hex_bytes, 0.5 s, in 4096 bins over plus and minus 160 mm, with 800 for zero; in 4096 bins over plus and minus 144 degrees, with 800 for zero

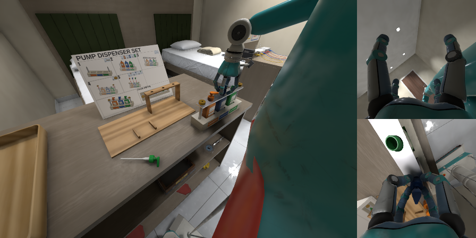R 201 257 483, 0 100 1, -54 1 -84, 26, tips 0 -19 124, 20 0 124, 0 21 123, -21 0 123. L -185 -281 -72, 81 -57 -12, -3 17 -98, 126, tips 0 73 123, 73 0 123, 0 -73 123, -73 0 123. Base. Head -52 41. Camera 1179, 0 66 75, 100 0 0

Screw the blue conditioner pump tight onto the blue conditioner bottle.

800800800800800800F5E8008C677E6E280073F8006D674492480074F800800800800800800000800800800800800800800800800800800800800800800800800
